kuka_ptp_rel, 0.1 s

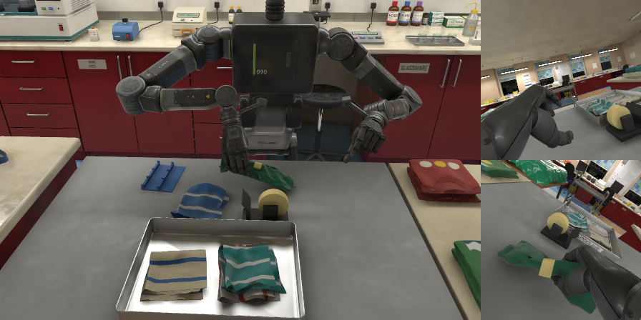R joints 65 47 -82 133 30 -79 87, 389 -92 864, 0 19 -98, 100 5 1, 0, tips 19 42 122, 21 60 124, 4 53 128, -12 50 121, -28 52 109. L joints 6 52 -14 127 21 -24 54, 481 194 966, 57 -53 -63, -74 0 -67, 37, tips 15 -11 124, 15 -83 125, 7 -43 74, -10 -40 66, -21 -39 59. Torso joints 274. Base. Camera 1451 -80 1520, -86 -2 -51, -2 100 0

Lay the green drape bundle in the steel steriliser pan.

R: PTP_REL {A1 0.79, A2 1.06, A3 -0.36, A4 -0.51, A5 1.08, A6 2.80, A7 -0.67}
L: GRIP(37.3)
